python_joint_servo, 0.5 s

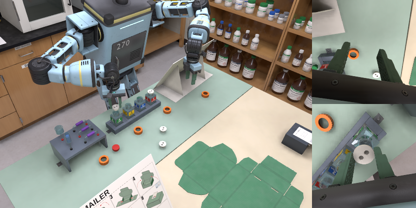R joints 92 72 -87 130 82 -86 92, 343 -315 156, 0 1 -100, -57 -82 -1, 36. L joints 120 20 -113 88 -74 74 -47, 503 89 206, 0 0 -100, 94 -33 0, 50. Torso joints 492. Base. Camera 1202 -889 1044, -53 54 -65, 70 71 2
right.servo_j([1.605, 1.259, -1.514, 2.263, 1.438, -1.499, 1.607])
right.gripper.move(0.036)
left.servo_j([2.090, 0.347, -1.973, 1.531, -1.288, 1.287, -0.816])
left.gripper.move(0.050)
torso.move(0.492)
base.move(0.000, 0.000, 0.000)

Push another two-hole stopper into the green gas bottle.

right.servo_j([1.593, 1.259, -1.555, 2.259, 1.403, -1.462, 1.597])
right.gripper.move(0.000)
